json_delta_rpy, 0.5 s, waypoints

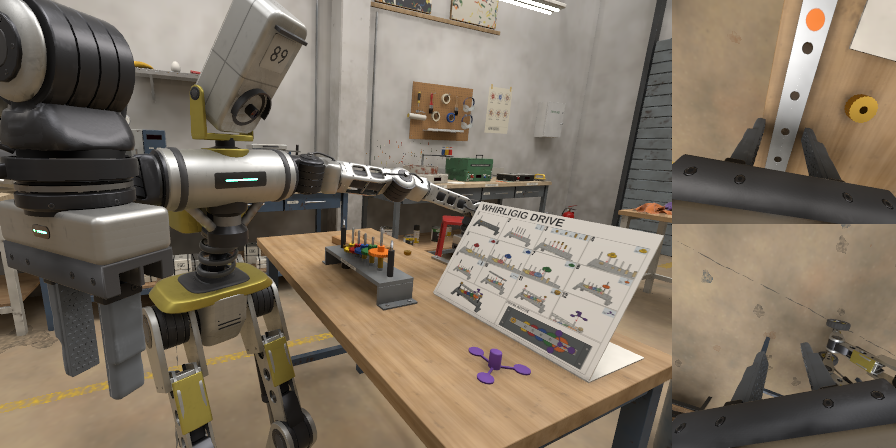R 499 -322 246, 0 0 -100, -93 -37 0, 43. L 274 747 12, 0 0 -100, -31 -95 0, 48. Base. Camera 779 -351 407, -71 67 -22, 68 73 2

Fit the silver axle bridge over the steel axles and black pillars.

{"right": {"position": {"x": -0.1, "y": 0.0, "z": 0.0}}, "left": {"position": {"x": 0.8, "y": -0.2, "z": 0.6}, "grip": 0.00}}
